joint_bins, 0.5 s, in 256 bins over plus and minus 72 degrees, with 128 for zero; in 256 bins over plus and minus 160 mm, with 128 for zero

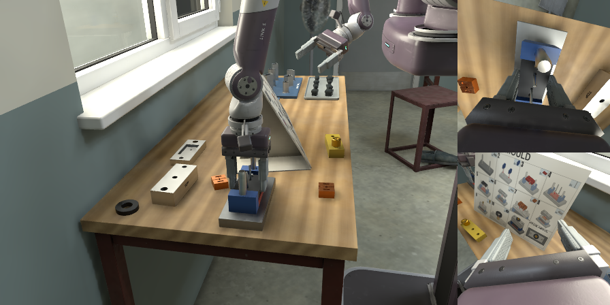R joints 51 35 44 117 -84 -65 143, 349 -223 201, 68 59 -44, 73 -62 30, 94. L joints 23 68 -2 100 1 14 -114, 435 349 58, 0 -1 -100, 100 1 0, 56. Torso joints 840. Base. Camera 261 1078 471, 26 -87 -41, -97 -26 -6

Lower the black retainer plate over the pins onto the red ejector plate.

128 128 128 128 128 128 128 255 128 131 128 126 128 127 128 123 128 128 128 128
